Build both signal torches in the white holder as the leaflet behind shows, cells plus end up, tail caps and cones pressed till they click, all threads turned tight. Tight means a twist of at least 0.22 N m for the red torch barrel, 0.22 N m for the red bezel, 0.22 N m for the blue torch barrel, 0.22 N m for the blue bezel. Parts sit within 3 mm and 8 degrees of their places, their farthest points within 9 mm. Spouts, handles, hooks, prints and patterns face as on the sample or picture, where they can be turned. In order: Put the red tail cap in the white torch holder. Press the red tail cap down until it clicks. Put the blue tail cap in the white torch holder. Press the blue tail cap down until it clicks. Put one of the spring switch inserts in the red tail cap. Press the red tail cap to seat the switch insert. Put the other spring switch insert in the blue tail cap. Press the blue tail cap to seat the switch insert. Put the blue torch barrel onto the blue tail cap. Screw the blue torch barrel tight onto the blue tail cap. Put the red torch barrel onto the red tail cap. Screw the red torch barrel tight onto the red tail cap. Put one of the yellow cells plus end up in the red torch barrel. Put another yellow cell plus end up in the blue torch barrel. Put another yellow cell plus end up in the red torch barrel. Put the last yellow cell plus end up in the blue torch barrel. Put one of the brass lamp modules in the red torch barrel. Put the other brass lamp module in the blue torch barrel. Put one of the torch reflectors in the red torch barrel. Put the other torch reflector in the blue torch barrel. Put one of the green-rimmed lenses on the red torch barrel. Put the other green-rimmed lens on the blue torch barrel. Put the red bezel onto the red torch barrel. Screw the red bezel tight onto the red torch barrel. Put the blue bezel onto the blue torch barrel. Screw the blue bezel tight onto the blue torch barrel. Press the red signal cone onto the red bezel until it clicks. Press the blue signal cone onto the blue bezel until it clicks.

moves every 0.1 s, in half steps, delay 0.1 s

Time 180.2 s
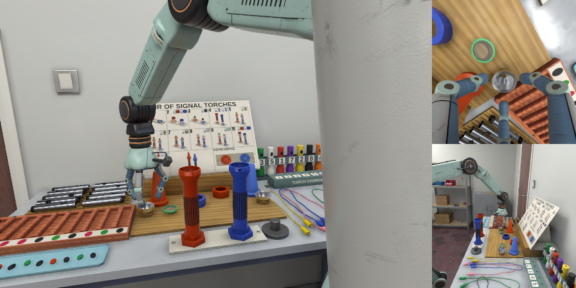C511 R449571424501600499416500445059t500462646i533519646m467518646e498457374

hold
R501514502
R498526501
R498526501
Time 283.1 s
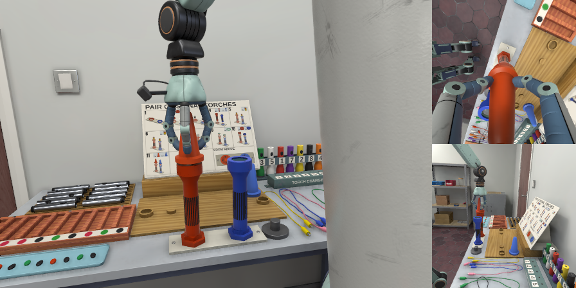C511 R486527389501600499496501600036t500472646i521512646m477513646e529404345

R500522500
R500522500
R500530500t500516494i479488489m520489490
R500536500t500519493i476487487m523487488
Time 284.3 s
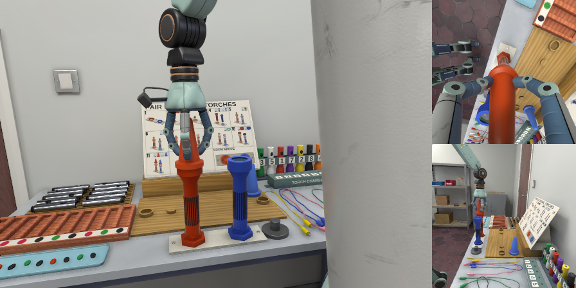C511 R486530390500600499496501600036t500473645i521512646m477513646e528405346

hold
Rt500510497i486492494m513492495
Rt500501500i499500500m501500500
Rt500498500i502501500m498501500
Rt500496500i503502500m497502500
Rt500496499i503502499m497502499
hold
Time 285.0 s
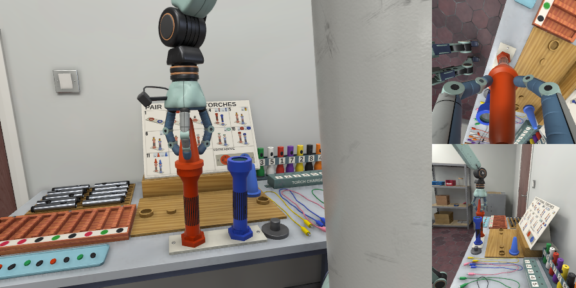C511 R486529390500600500496500600041t500470646i523513646m475514646e528405346

Rt500499500i505503500m497502500
Rt500499501m497502501
R502490499t500499501i504502501
R502474499
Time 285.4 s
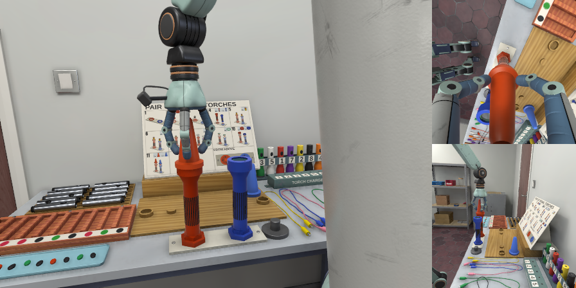C511 R486529390500600499496501600049t500467646i527516646m472516646e528405346

R500450500t500499500
R500424500
R500412500
R500418500
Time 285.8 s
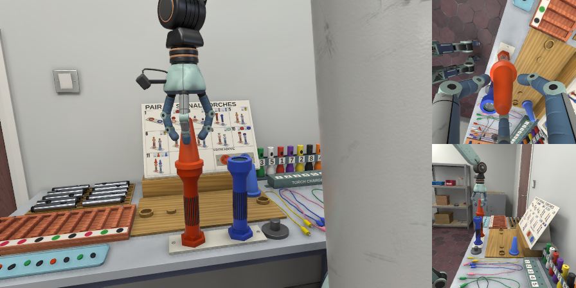C511 R486518390500600500496500600052t500466646i529517647m471517647e533401341

R504438507
R514462521
R526488543
R538508564
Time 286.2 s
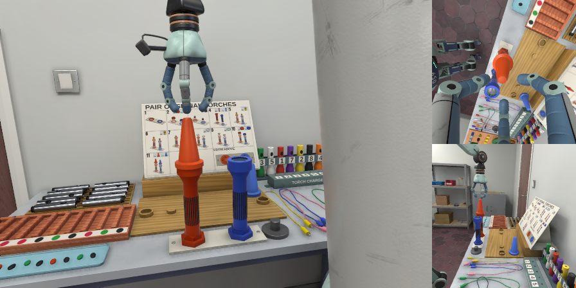C511 R488505392500600500496500600052t500466646i529517647m471517647e538399336

R548524578
R552532583
R552538583
R551540579
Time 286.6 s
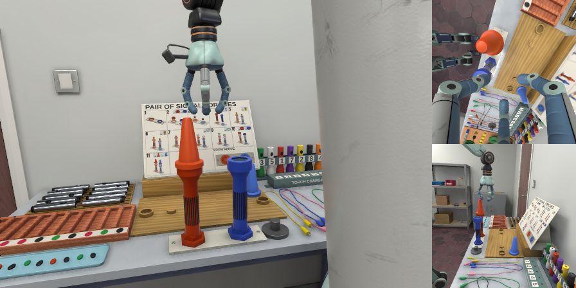C511 R497508407500600499496501600052t500466646i529517647m471517647e537402345

R550544577
R550546577
R551548579
R548550576
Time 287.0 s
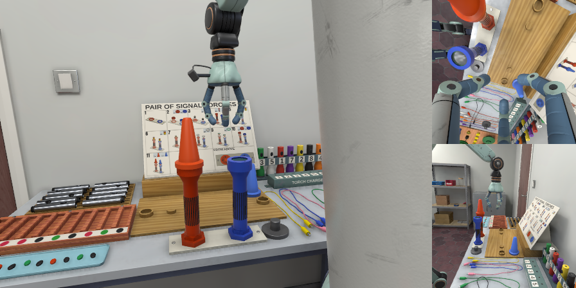C511 R508518425500600499496501600052t500466646i529517647m471517647e536409358

R545552573
R545556575
R545558573
R544562571
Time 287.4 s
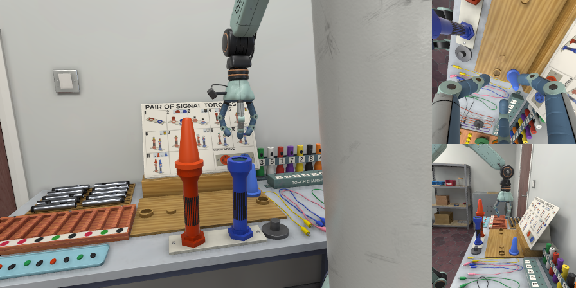C511 R519529441500600499496501600052t500466646i529517647m471517647e538420372

R541566566
R534568555
R526562541
R515550523
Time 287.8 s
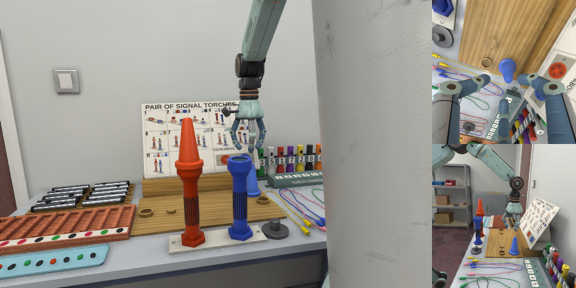C511 R528544456500600498496502600052t500466646i529517647m471517647e540434385

R507530509
R501512502
hold
hold
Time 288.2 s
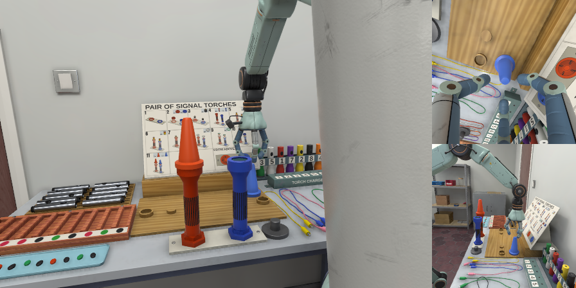C511 R530551459500600499496501600052t500466646i529517647m471517647e541440388

R500500500
R500506500
R498514501
R496526501502500499500
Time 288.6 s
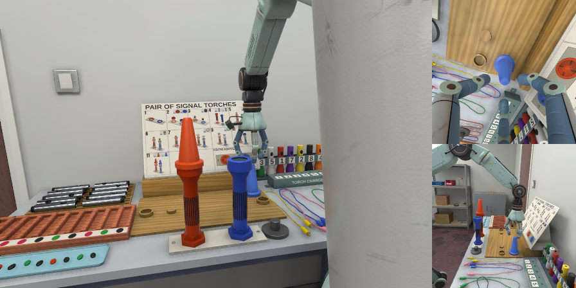C511 R530552459500600499496501600052t500466646i529517647m471517647e541440389

R496542501
R500556500
R500564500
R500566500
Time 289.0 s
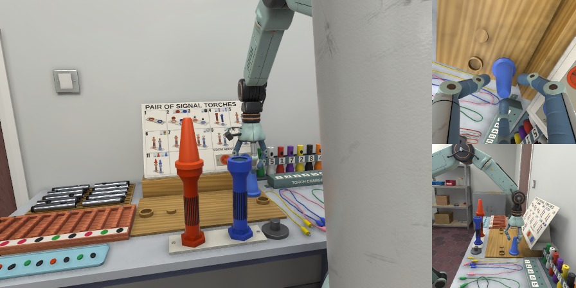C511 R529562459501600500496500600052t500466646i529517647m471517647e540445391

R500564500
R500552500
R500536500
R500518500
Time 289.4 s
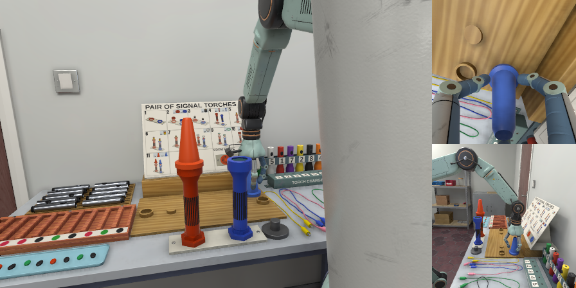C511 R529574459501600500496500600052t500466646i529517647m471517647e539453395

R500506500
hold
hold
Rt500504500i495497500m504498500
hold
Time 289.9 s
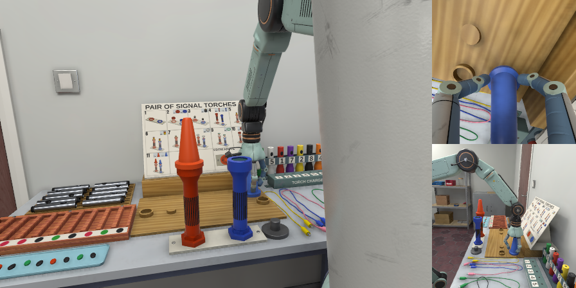C511 R529576459500600500496500600052t500466646i529517647m471517647e539455395

Rm504498500
Rt500504500i495497500m504497500
Rt500504500i495497500m504497500
Rm504497500
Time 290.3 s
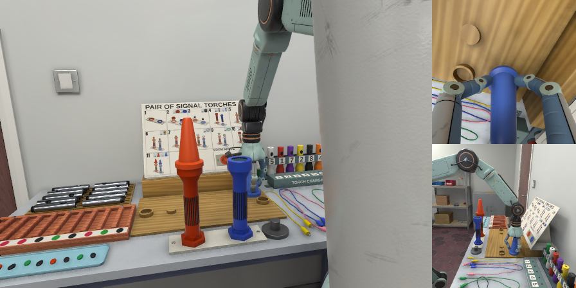C511 R529576459500600500496500600041t500471646i524514647m475514647e539455395

Rt500503499i495497498m505497498
Rt500511496i485491493m515492493
Rt500519492i476486486m524487487
Rt500521491i473485484m526485485
R500498500
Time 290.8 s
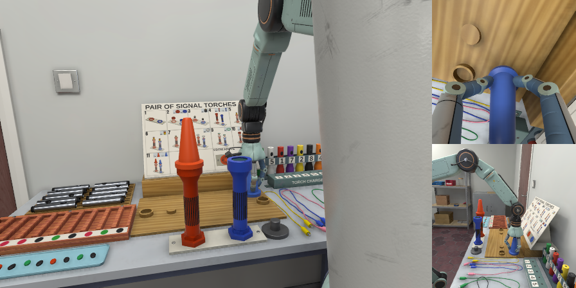C511 R529576459500600500496500600037t500472646i522512646m477513646e539455395

R500486500m525486486
R499470498i475486485
R499448490
R497428482
